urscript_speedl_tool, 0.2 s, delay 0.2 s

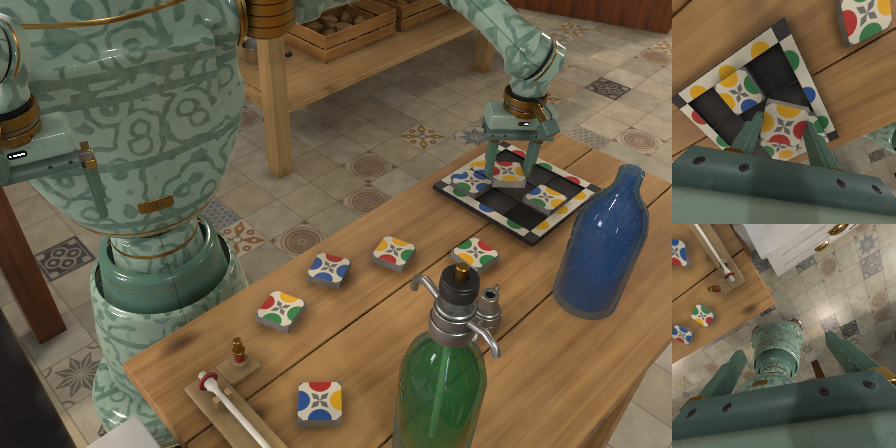R -337 458 537, 0 100 0, -89 0 -45, 110. L 299 633 878, -2 100 0, -100 -2 1, 55. Base. Camera 1465, 0 65 76, 100 1 0

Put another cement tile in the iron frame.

speedl(in_tool([0.000, 0.000, 0.000, 0.00, 0.00, 0.00]), a=5) # right
rq_move(0) # right
speedl(in_tool([-0.121, -0.176, 0.020, 0.03, 0.01, 1.42]), a=5) # left
rq_move(150) # left
set_base([0.000, 0.000, 0.00])
